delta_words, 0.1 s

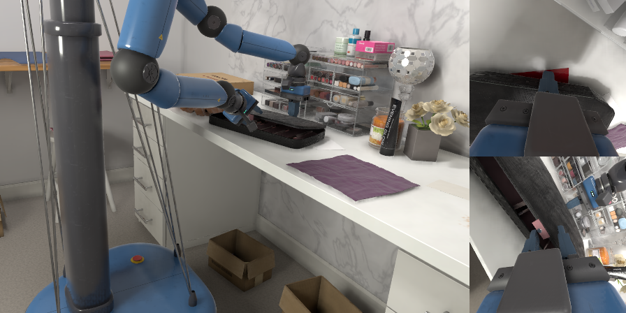R 75 306 1297, 44 43 79, 60 -80 10, 40. L 229 348 1469, 1 100 0, 74 0 -67, 0. Base. Camera 1126, 2 32 95, 100 -6 0

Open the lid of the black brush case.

R up 8 away 3 tipnear 2 ccw 1 tipright 1 open 1 L right 0 open 4 B500500500
